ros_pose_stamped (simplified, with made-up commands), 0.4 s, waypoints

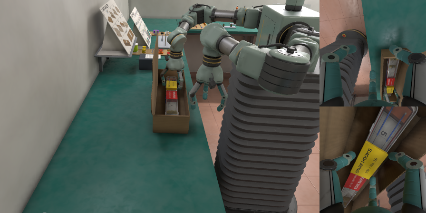R 482 -117 867, 0 0 -100, -100 -5 0, 86, tips 0 -54 147, 43 25 147, -43 25 147. L 353 293 990, 0 0 -100, 87 50 0, 88, tips 0 52 147, 45 -26 147, -45 -26 147. Base. Camera 455 1105 1436, 7 -86 -50, -100 -9 2
right_pose: {position: {x: 0.4818, y: -0.1165, z: 0.8675}, orientation: {x: 0.726, y: -0.688, z: 0.001, w: 0.000}}
right_gripper: {position: 0.0860}
right_thumb: {thumb_x: 0.0000, thumb_y: -0.0535, thumb_z: 0.1467}
right_index: {index_x: 0.0428, index_y: 0.0250, index_z: 0.1466}
right_middle: {middle_x: -0.0431, middle_y: 0.0249, middle_z: 0.1467}
left_pose: {position: {x: 0.3534, y: 0.2926, z: 0.9896}, orientation: {x: 0.499, y: 0.866, z: 0.001, w: 0.002}}
left_gripper: {position: 0.0881}
left_thumb: {thumb_x: 0.0000, thumb_y: 0.0524, thumb_z: 0.1469}
left_index: {index_x: 0.0450, index_y: -0.0258, index_z: 0.1469}
left_middle: {middle_x: -0.0448, middle_y: -0.0261, middle_z: 0.1470}
base: {forward: 0.0000, left: 0.0000, turn_left: 0.000}

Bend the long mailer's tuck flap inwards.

right_pose: {position: {x: 0.4821, y: -0.1163, z: 0.8843}, orientation: {x: 0.726, y: -0.688, z: 0.000, w: 0.000}}
right_gripper: {position: 0.0883}
right_thumb: {thumb_x: 0.0000, thumb_y: -0.0529, thumb_z: 0.1467}
right_index: {index_x: 0.0451, index_y: 0.0259, index_z: 0.1467}
right_middle: {middle_x: -0.0451, middle_y: 0.0259, middle_z: 0.1467}
left_pose: {position: {x: 0.3532, y: 0.2926, z: 0.9897}, orientation: {x: 0.499, y: 0.866, z: 0.002, w: 0.002}}
left_gripper: {position: 0.0883}
left_thumb: {thumb_x: 0.0000, thumb_y: 0.0522, thumb_z: 0.1469}
left_index: {index_x: 0.0453, index_y: -0.0258, index_z: 0.1470}
left_middle: {middle_x: -0.0442, middle_y: -0.0262, middle_z: 0.1468}
